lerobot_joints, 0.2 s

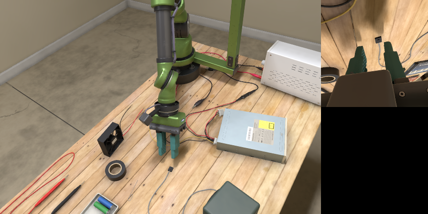R joints -27 24 4 123 -15 7 -148, 383 225 809, 39 23 -89, -20 97 16, 31. Camera 704 532 1444, -51 -49 -71, -61 79 -11
{"j1.pos": -27.1, "j2.pos": 24.1, "j3.pos": 3.8, "j4.pos": 122.8, "j5.pos": -15.2, "j6.pos": 7.1, "j7.pos": -148.4, "grip.pos": 33}

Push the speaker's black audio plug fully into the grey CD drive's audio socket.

{"j1.pos": -22.9, "j2.pos": 28.4, "j3.pos": 9.0, "j4.pos": 113.1, "j5.pos": -17.9, "j6.pos": 23.1, "j7.pos": -154.8, "grip.pos": 30}
